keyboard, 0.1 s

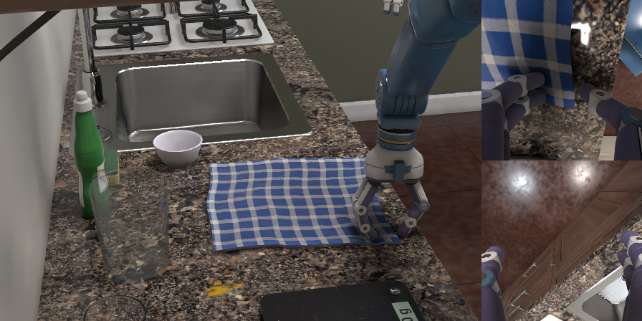R 362 528 1776, 0 100 0, -60 0 -80, 126, tips 0 -75 146, 12 74 147, -12 74 147. L 221 715 1118, -5 100 -8, 100 5 4, 37, tips 0 28 145, 12 -27 147, -12 -26 146. Camera 733, -1 46 89, 100 3 0

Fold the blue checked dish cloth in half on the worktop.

L> a1 x8 thumb 0 -1 0 index 0 1 0 middle 0 1 0
